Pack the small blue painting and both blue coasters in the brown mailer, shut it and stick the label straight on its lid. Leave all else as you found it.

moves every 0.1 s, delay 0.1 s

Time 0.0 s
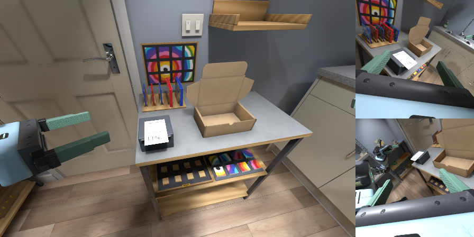C540 R589534295410530531539527588110e647562215 L457547302569519570572486432110e383597233

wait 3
R499501500499500500500
R498502500498500499500
R497503501498500499500e500503504
R496504501498500499500e499506506
R496504501497500499500e499505507
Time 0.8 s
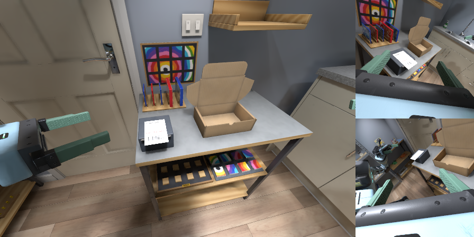C540 R588535295410531530539528588110e647563216 L457547302569519570572486432110e383597233

R495504500496500499500e499504508
R494505501495500498500e500504508
R493506501495500498500e500502508
R493506501495500498500e499504510
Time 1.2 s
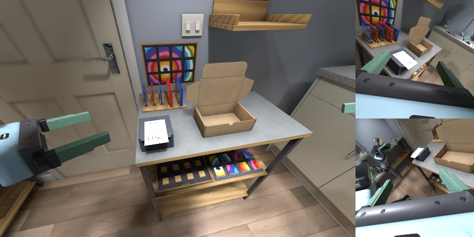C540 R586537296411535528540533585110e646565220 L457547302569519570572486432110e383597233

R493506501495500497500e499504511
R492506502495501496500e499504512
R492507503494502496500e499503512
R491507503494502496500e498503515
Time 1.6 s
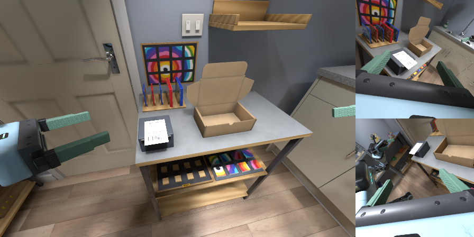C540 R583539296412540526542537583110e646566223 L457547302569519570572486432110e383597233

R491506503494502495500e499503514
R491505503494502495500e498502517
R491506503495502495500e498501516
R488504504499499496500e498500515
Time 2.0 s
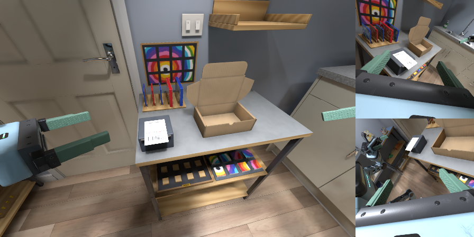C540 R579542298416549525547542578110e645567230 L457547302569519570572486432110e383597233

R485503504503495496500e498499516
R482502504506492497500e497499518
R481502503507491497500e497499517
R481501503508491497500e497497517
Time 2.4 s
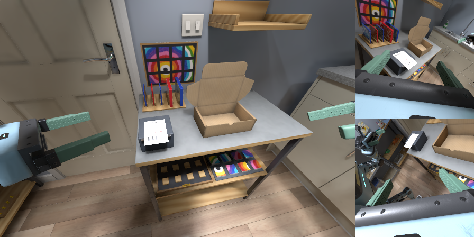C540 R572544300418553521544536583110e644567239 L457547302569519570572486432110e383597233

R482501502508491497500e497496516
R482502501508491496500e497495516
R483502501508491496500e497494515
R483502501508492496500e497493514
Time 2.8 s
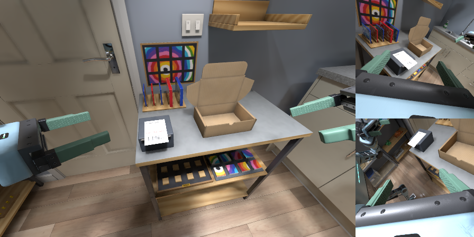C540 R565545300418555516535524590110e643565244 L457547302569519570572486432110e383597233

R484502501508492495500e498492513
R485502500508492495500e498491512
R486502500508492495500e497491513
R487503500508492495500e498491511
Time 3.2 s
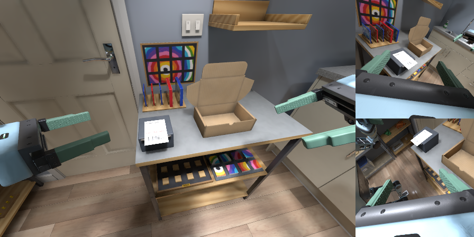C540 R557546301421560513523510597110e642561251 L457547302569519570572486432110e383597233

R488503500508493495500e499489508
R490503500507493495500e500489506
R491503500507493495500e499489507
R492503500507494495500e499489506
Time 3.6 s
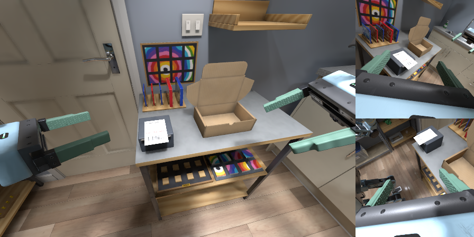C540 R552547301425565511513497599110e641556255 L457547302569519570572486432110e383597233

R493504500507494495500e499489505
R494504500506494495500e500490504
R495504500506495495500e500490503
R496503500506496496500e500489501
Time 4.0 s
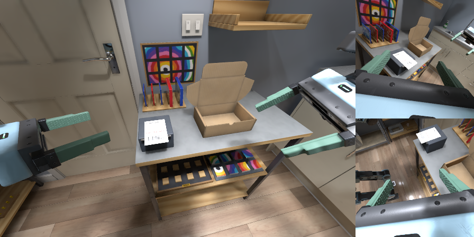C540 R549549301429569511503487599110e641551257 L457547302569519570572486432110e383597233

R497503500506496496500e500491501
R498503500505496496500e500491501
R499504501505496496500e500490500
R499503501505496496500e500493501
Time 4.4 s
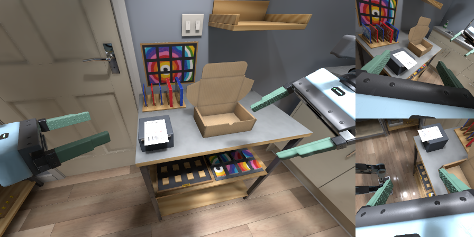C540 R548550301433573513496479598110e641547257 L457547302569519570572486432110e383597233

R499503500504497497500e500493500
R500503500503498497500
R501502501503498497500e501493499
R500502501503497498500
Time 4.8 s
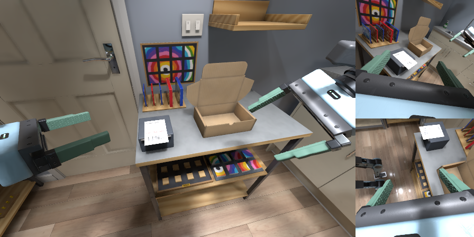C540 R548552301436575515491473596110e641545257 L457547302569519570572486432110e383597233

R500502501503498498500
R500502500502499498500e502497499
R501501500501499499500e501496498
R501501500501499499500e501497498
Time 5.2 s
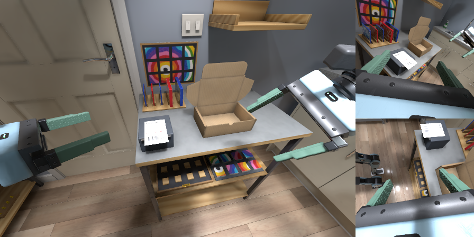C540 R548552301438577516487470595110e641543257 L457547302569519570572486432110e383597233

R500501500501499499500e500497500
hold
hold
hold
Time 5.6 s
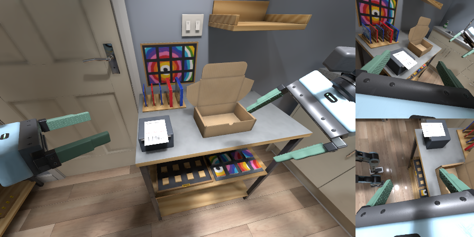C540 R548553302438577516486469594110e641543257 L457547302569519570572486432110e383597233

hold
L501500500500501501500
L502501499501502504500
L504503497501504508500e491488504
L506505495501507512500e486481505
